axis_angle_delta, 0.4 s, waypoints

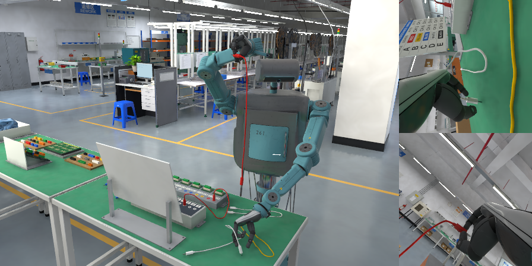R 570 -100 772, 79 -21 -58, 56 -15 82, 1, tips 18 35 106, 19 56 108, 6 45 62. L 653 -16 43, 68 10 -73, -21 97 -7, 16, tips 15 -25 124, 15 -69 125, 7 -43 74. Base. Camera 1744 173 832, -91 -31 -28, -33 95 1

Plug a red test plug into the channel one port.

right position: 0.0 0.0 -0.1; rotation: 0.26 0.96 -0.07 0.4; gripper: 0.0; thumb: 0.2 1.6 -0.9; index: 0.4 -1.8 -1.4; middle: 0.0 0.0 0.0
left position: -1.0 -0.1 1.9; rotation: 0.45 0.79 0.42 0.3; gripper: 1.6; thumb: 0.0 -0.1 0.0; index: 0.0 0.2 0.0; middle: 0.0 0.0 0.0
base: 0.0 0.0 0.0
